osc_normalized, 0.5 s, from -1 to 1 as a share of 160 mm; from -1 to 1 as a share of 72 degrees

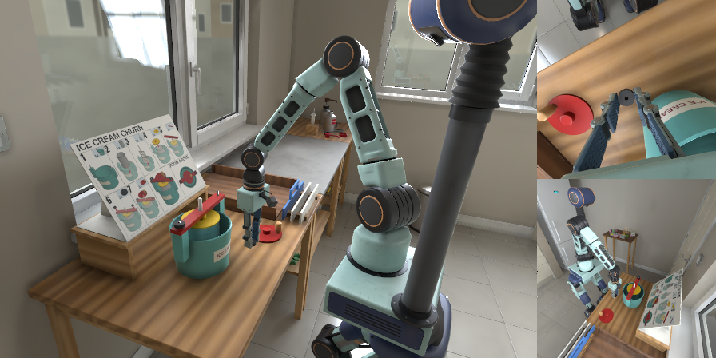R 415 -18 83, 1 0 -100, 0 100 0, 28. Base. Camera -73 742 687, 46 -79 -40, -86 -51 4

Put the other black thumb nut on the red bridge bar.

[0.207, -0.102, 0.362, -0.005, 0.003, 0.763, 0.72, 0.000, 0.000, 0.000]
